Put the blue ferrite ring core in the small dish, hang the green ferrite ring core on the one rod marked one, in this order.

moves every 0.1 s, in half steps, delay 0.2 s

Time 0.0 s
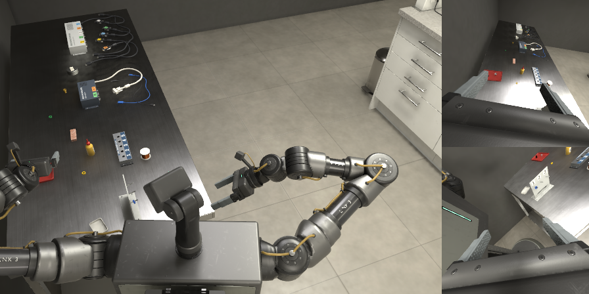C545 R497756447416554491509530595110e618722443 L353733468480544588598502522110e341693352

hold
B500500497
B500500490
B501500480
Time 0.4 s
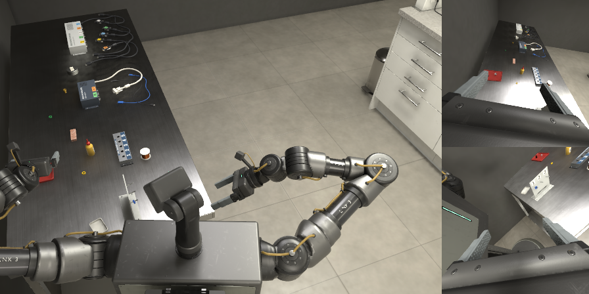C545 R497756447416554491509530595110e618722443 L354733469480544588598502522110e341693352

R502500500 B501500470
Re501478492 L504500502 B501500461
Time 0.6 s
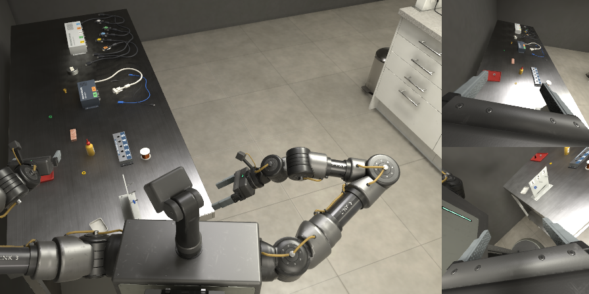C545 R498756446416554493511530595110e619722441 L355733471481544588598502520110e341694354

Re501468488 B501500453
L502498500 B502500445
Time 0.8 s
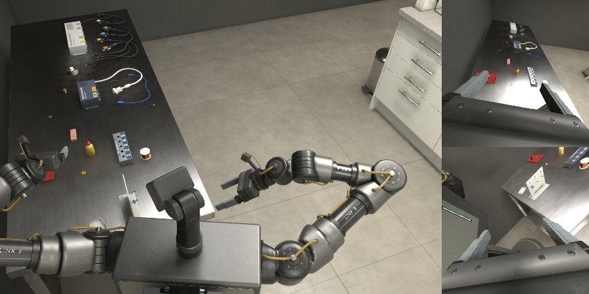C545 R502756446416554497516530594110e622722436 L361734477486544589599502515110e340694360

Re501480492 B502500438
R502500500 L502500502 B502500431
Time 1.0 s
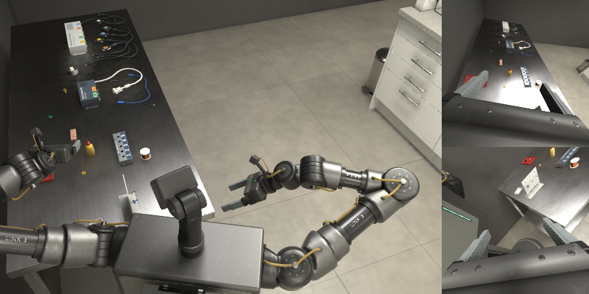C545 R508756444416554503523530593110e626719425 L370734486492544590600502508110e340693370

Re499480492 B503500426
B503500422
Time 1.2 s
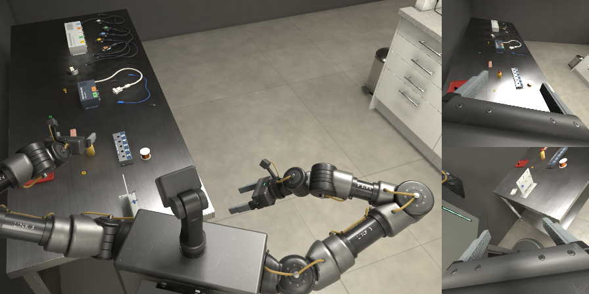C545 R515756442416554511531530590110e631717412 L382733497501544590600502498110e342693383

Re501484494 L502498500 B503500419
B502500418
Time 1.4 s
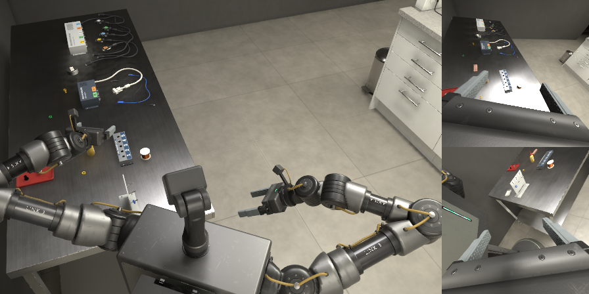C545 R524756438418554521541530586110e635716395 L397734508511544589599502487110e344693399

B503500418
B503500418
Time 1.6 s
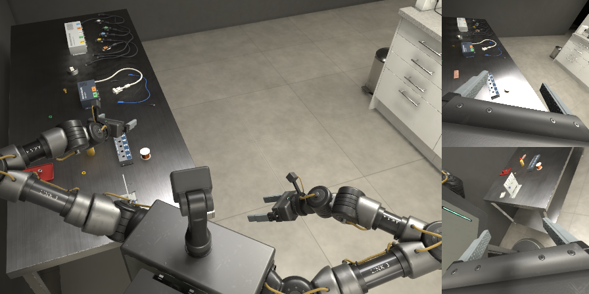C545 R533756433421554531552530580110e637714377 L415733518522544587597502475110e350693416

B503500420
B502500423
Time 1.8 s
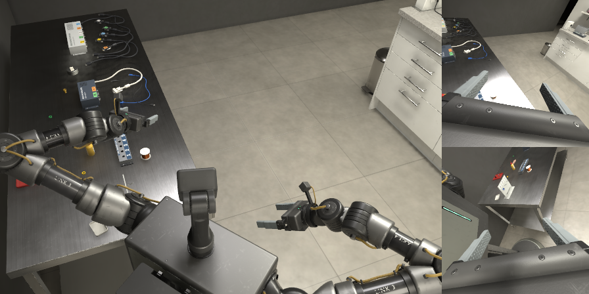C545 R541756427426554540561530574110e637714358 L434733525532544584593502463110e357693433

B502500429
B502500433
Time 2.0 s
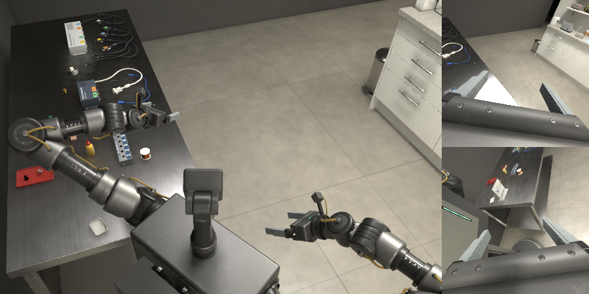C545 R548756420431554548569530566110e635714340 L454733531542544580588502453110e366693448

Re504508500 B502500441
L498500500 B502500448
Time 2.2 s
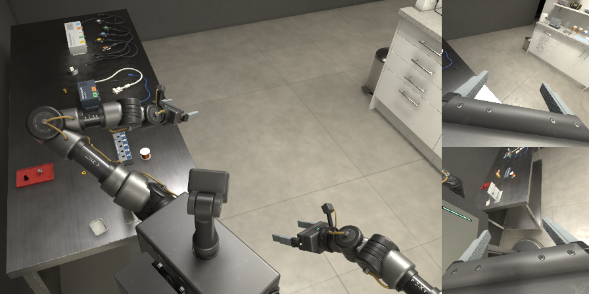C545 R553756413436554556576530558110e631714324 L472733533550544575583502444110e376693460

Re506518503 B502500457
Re506520505 B501500466
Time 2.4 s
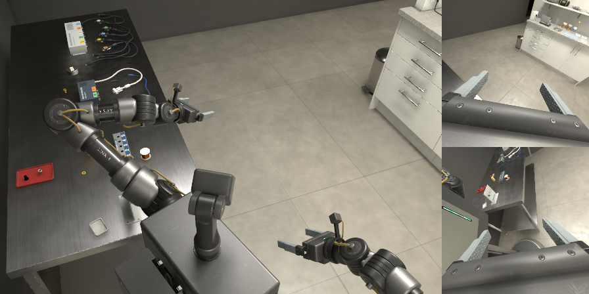C545 R557756407441553561580530551110e627714311 L486733534556544570577502437110e385693470

Re506520505 L496500500 B501500475
R498500500e505520507 B501500484
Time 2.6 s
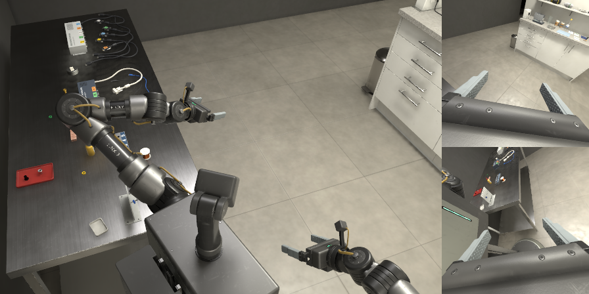C545 R559756403445554564583530546110e624715302 L496733533560544567573502432110e392693477

R498500502e511536509 L496500502 B502500492
B510500489
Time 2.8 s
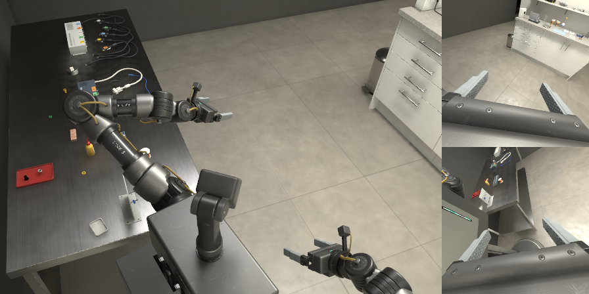C545 R561756401447554566585530544110e622717297 L502733533562544565571502430110e396693480

B525499476
Re494480495 L510502503 B540499460
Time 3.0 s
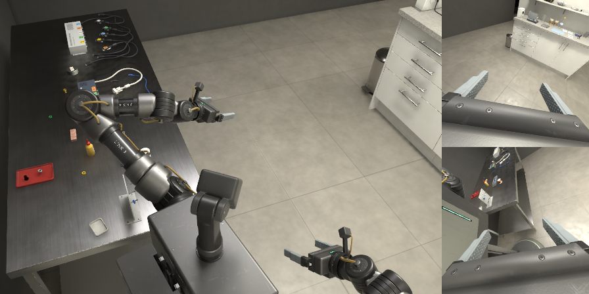C545 R561756400448554567585530543110e622720295 L503733533563543564570502429110e398693482

Re491468493 B549498451
R512502501 B553497447
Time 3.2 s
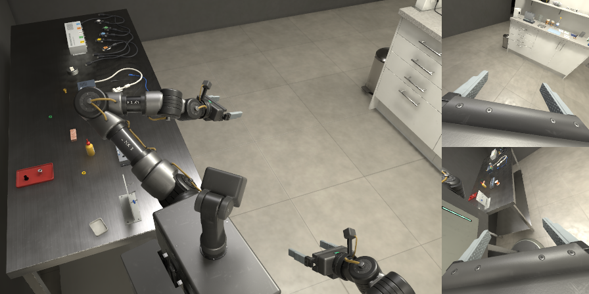C545 R566756400452554569587529539110e624722294 L514733535566543561567502426110e405694487

Re494484495 B549498450
B539499463
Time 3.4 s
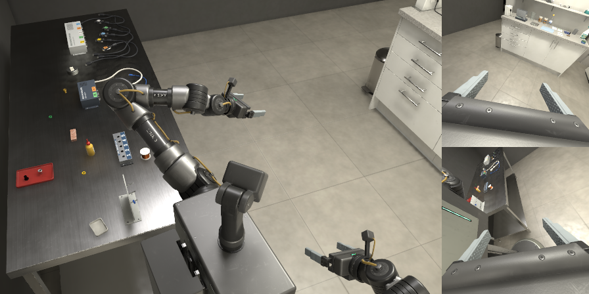C545 R580756400456554572590530532110e626719289 L539734538571544556561502421110e423693497

Re502506500 B523499478
B509500492
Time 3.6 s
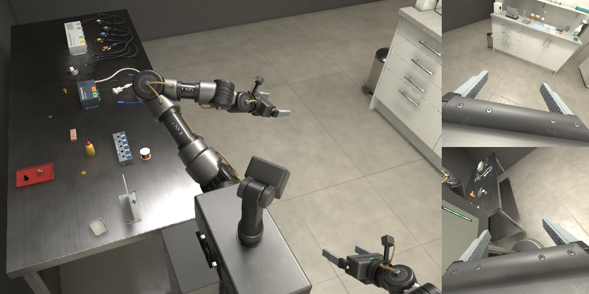C545 R591756398461554575592530526110e628717283 L560734539574544551556502417110e443693507

R490498501e514536505 L486498499 B505500506
B510500517
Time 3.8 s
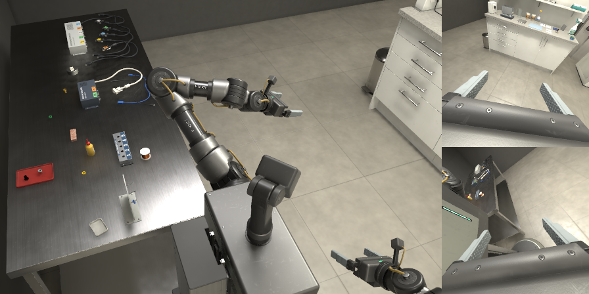C545 R595756397463553576592530523110e630717281 L568734539575544549553502415110e453693511

B518500525
Re494480499 B525500532
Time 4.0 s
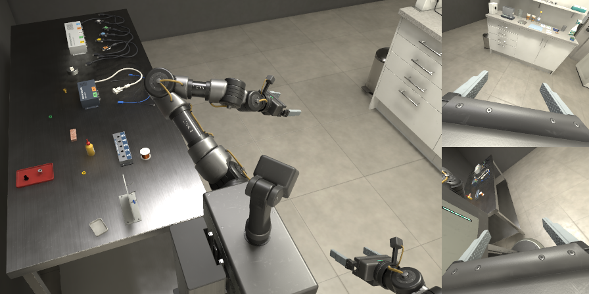C545 R594756398463554576592529525110e632720282 L565733539575543550555502416110e453693511

L508504505 B531501540
Re500498500 Le499492492 B536501548
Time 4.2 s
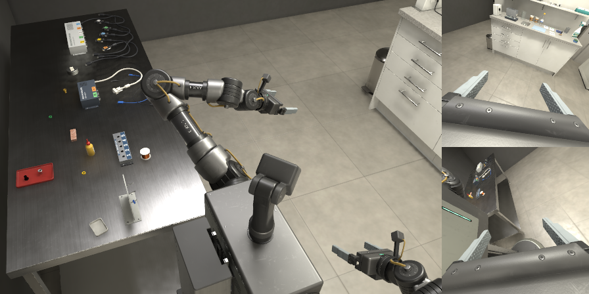C545 R598756402460554574591530528110e639722288 L563733543573543553558502418110e451694510

R496498502 B541502554
L498500502 B546502559
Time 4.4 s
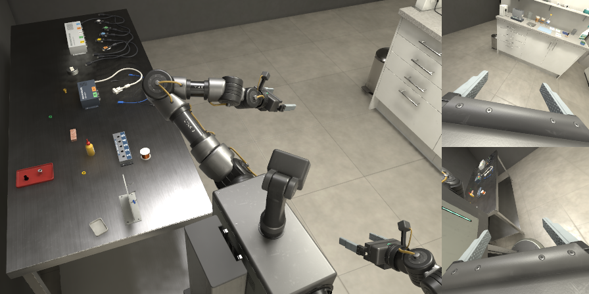C545 R604756411455554571589530534110e650719297 L560733549569544557563502422110e450694509

B551503566
B555503571
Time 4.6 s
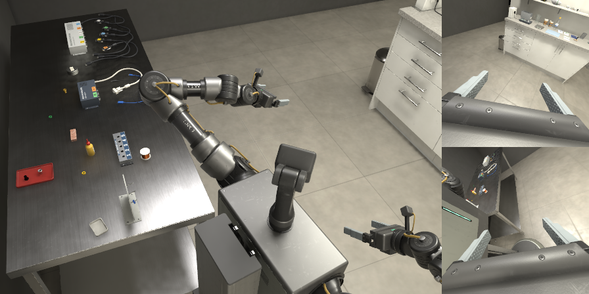C545 R609756421449554568586530541110e665721311 L553733555564543563569502428110e449693506

Re502508502 B558504574
L496502502 B562504578
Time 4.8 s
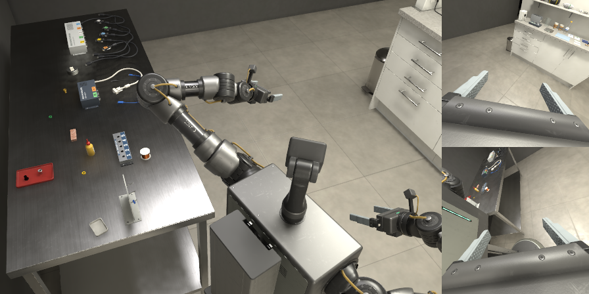C545 R616756435443554562582530550110e681721331 L547733562558543569576502435110e447693503

B563505581
Le503492494 B564505582
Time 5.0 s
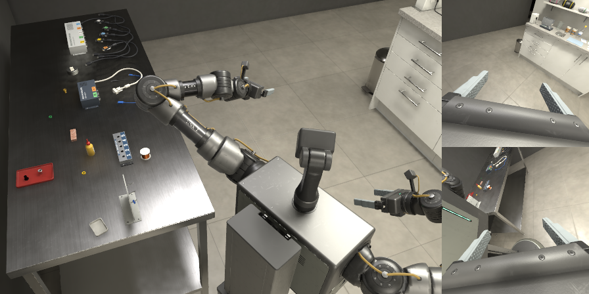C545 R621756452436554555575530559110e697721354 L538733570549543575583502444110e446693499

B566505584
B565505583
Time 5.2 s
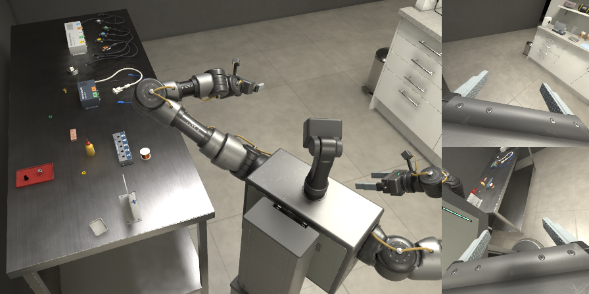C545 R624756470430553547567530568110e712722382 L527733577540543581589502455110e444693495

L498500502 B565505583
B564505582
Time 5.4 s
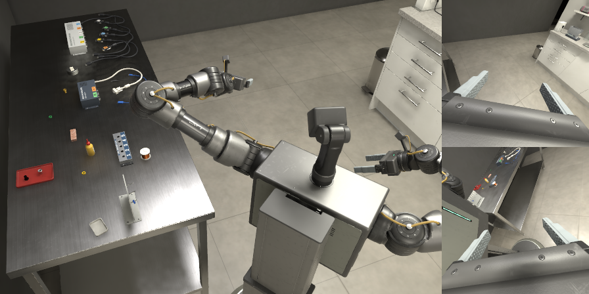C545 R626756488424554538559530575110e724722413 L516733583529544585594502466110e444692491

B562505579
B560505576
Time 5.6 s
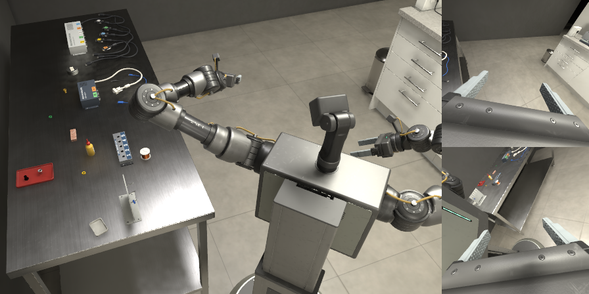C545 R625756507420554528549530582110e731722444 L504733587519544588598502478110e444692487

B557504571
B553504566
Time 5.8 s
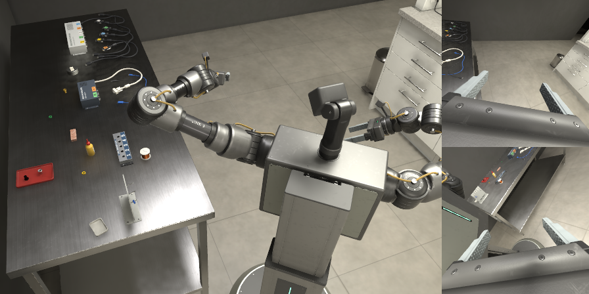C545 R621756525417554518538530587110e735722475 L492733590508544590599502490110e445692482

B549504562
Le498502504 B544503555
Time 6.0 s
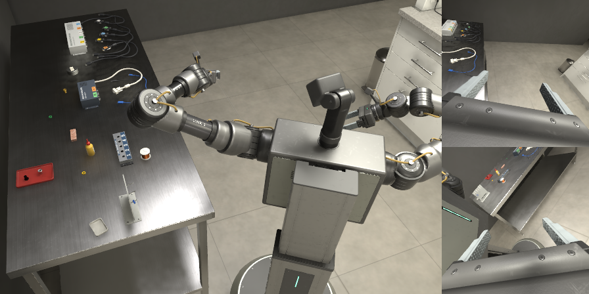C545 R617756540416554509529530591110e734722504 L481733591499544590600502500110e446692479

L500500496 B539503547
L502500498 B533502541
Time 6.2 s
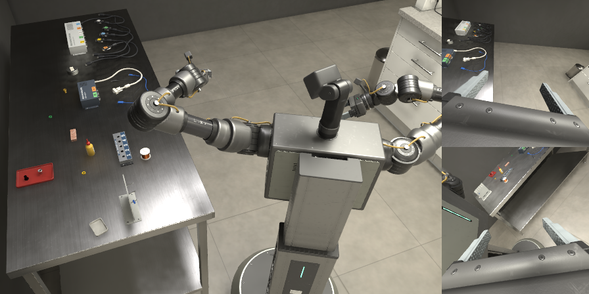C545 R611756553416554501520530593110e732722529 L471733591490544589599502510110e447692476

Le497504506 B527502534
L500498498 B521501525
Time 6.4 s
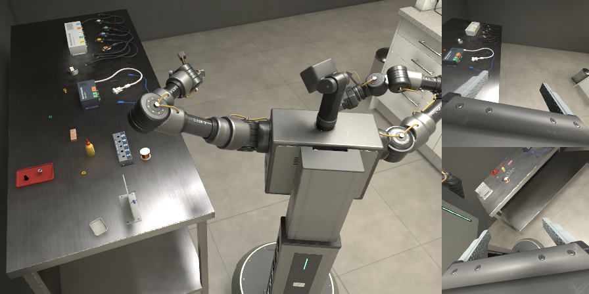C545 R606756562416554495514530594110e728721548 L464734590484544588599502517110e447692474

B515501518
R502498496 L502498500e495506506 B508501510
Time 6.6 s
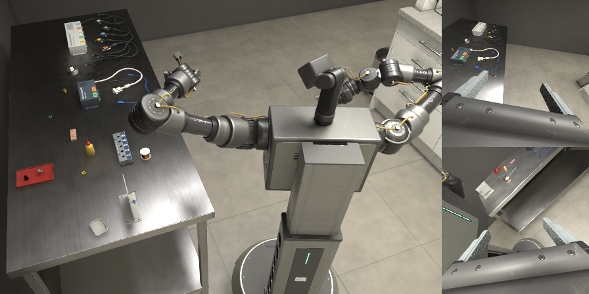C545 R602756569416554491509530595110e724721562 L459734590479544588598502522110e448692473

Le495506506
hold
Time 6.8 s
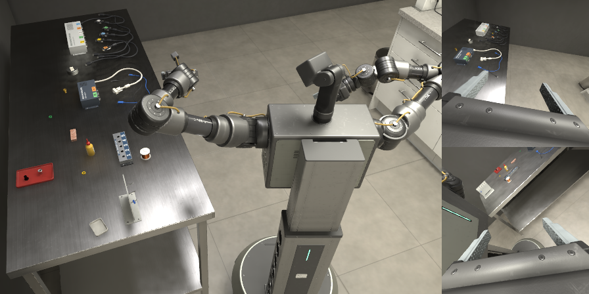C545 R601756572416554490507530595110e722722569 L457734590478544587597502524110e448693473

hold
hold
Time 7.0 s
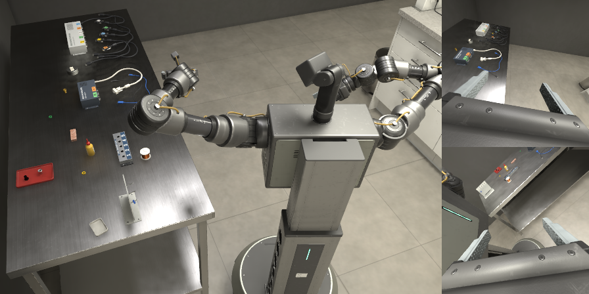C545 R601756572416554490507530595110e722722570 L457734591478544587597502524110e447694474

hold
hold
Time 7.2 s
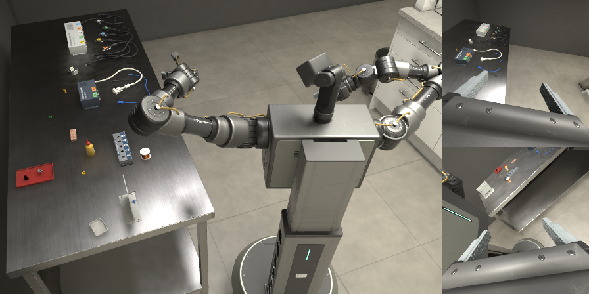C545 R601756571416554490507530595110e722722570 L457733590478543587597502524110e447694474

hold
hold
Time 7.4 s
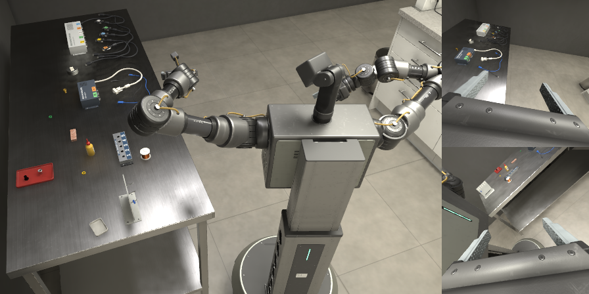C545 R601756572416554489507530595110e722722570 L457734590477544587597502524110e447694473

B501500502
B506500508
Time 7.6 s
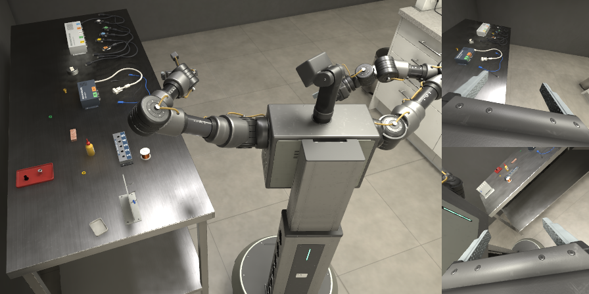C545 R601756571416554489507530595110e722722570 L457733590477544587597502524110e447694473

B514500518
B522500526
